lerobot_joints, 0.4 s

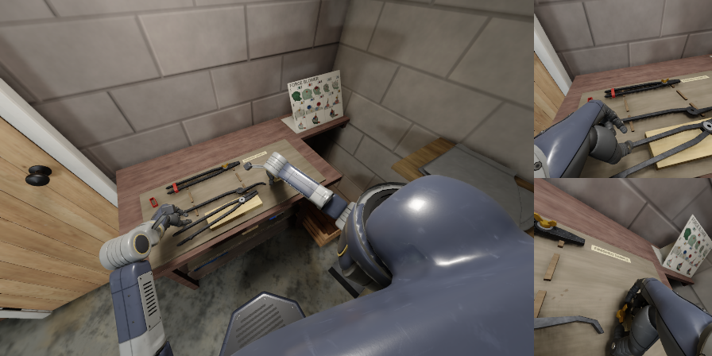R joints 58 39 -76 84 8 -69 52, 552 -326 25, 1 -1 -100, 86 -51 1, 26, tips 16 18 107, 16 76 108, 6 43 74, -10 40 66, -22 39 59. L joints -31 8 22 107 10 -70 26, 488 57 102, 7 -49 -87, -99 -14 0, 6, tips 15 -32 125, 16 -61 125, 6 -43 75, -10 -40 66, -22 -40 60. Torso joints 652. Base. Camera 99 -40 668, 55 -32 -77, -51 -86 0
{"right_j1.pos": 58.0, "right_j2.pos": 38.7, "right_j3.pos": -75.8, "right_j4.pos": 83.8, "right_j5.pos": 8.1, "right_j6.pos": -69.2, "right_j7.pos": 52.4, "right_grip.pos": 27, "right_thumb_x.pos": 15.9, "right_thumb_y.pos": 18.1, "right_thumb_z.pos": 106.7, "right_index_x.pos": 16.4, "right_index_y.pos": 75.5, "right_index_z.pos": 107.7, "right_middle_x.pos": 6.4, "right_middle_y.pos": 43.5, "right_middle_z.pos": 74.5, "right_ring_x.pos": -9.8, "right_ring_y.pos": 40.2, "right_ring_z.pos": 66.5, "right_little_x.pos": -21.6, "right_little_y.pos": 39.2, "right_little_z.pos": 59.3, "left_j1.pos": -31.1, "left_j2.pos": 7.7, "left_j3.pos": 22.1, "left_j4.pos": 107.4, "left_j5.pos": 10.5, "left_j6.pos": -70.1, "left_j7.pos": 26.4, "left_grip.pos": 6, "left_thumb_x.pos": 15.4, "left_thumb_y.pos": -31.5, "left_thumb_z.pos": 124.6, "left_index_x.pos": 15.6, "left_index_y.pos": -61.3, "left_index_z.pos": 125.3, "left_middle_x.pos": 6.5, "left_middle_y.pos": -43.3, "left_middle_z.pos": 74.5, "left_ring_x.pos": -9.8, "left_ring_y.pos": -40.2, "left_ring_z.pos": 65.9, "left_little_x.pos": -21.5, "left_little_y.pos": -39.5, "left_little_z.pos": 59.6, "t1.pos": 651.5, "forward.pos": 0.0, "left.pos": 0.0, "turn_left.pos": 0.0}

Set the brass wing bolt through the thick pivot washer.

{"right_j1.pos": 58.0, "right_j2.pos": 38.8, "right_j3.pos": -75.8, "right_j4.pos": 83.8, "right_j5.pos": 8.1, "right_j6.pos": -69.3, "right_j7.pos": 52.4, "right_grip.pos": 18, "right_thumb_x.pos": 16.9, "right_thumb_y.pos": 23.1, "right_thumb_z.pos": 106.7, "right_index_x.pos": 16.6, "right_index_y.pos": 66.7, "right_index_z.pos": 107.8, "right_middle_x.pos": 6.4, "right_middle_y.pos": 43.4, "right_middle_z.pos": 73.8, "right_ring_x.pos": -9.7, "right_ring_y.pos": 40.5, "right_ring_z.pos": 66.2, "right_little_x.pos": -21.3, "right_little_y.pos": 38.5, "right_little_z.pos": 59.6, "left_j1.pos": -31.1, "left_j2.pos": 7.7, "left_j3.pos": 22.1, "left_j4.pos": 107.4, "left_j5.pos": 10.5, "left_j6.pos": -70.1, "left_j7.pos": 26.4, "left_grip.pos": 6, "left_thumb_x.pos": 15.5, "left_thumb_y.pos": -31.3, "left_thumb_z.pos": 124.6, "left_index_x.pos": 15.1, "left_index_y.pos": -61.7, "left_index_z.pos": 125.6, "left_middle_x.pos": 6.5, "left_middle_y.pos": -43.7, "left_middle_z.pos": 74.4, "left_ring_x.pos": -9.9, "left_ring_y.pos": -39.6, "left_ring_z.pos": 65.9, "left_little_x.pos": -21.2, "left_little_y.pos": -39.7, "left_little_z.pos": 59.7, "t1.pos": 651.5, "forward.pos": 0.1, "left.pos": -0.2, "turn_left.pos": 0.0}
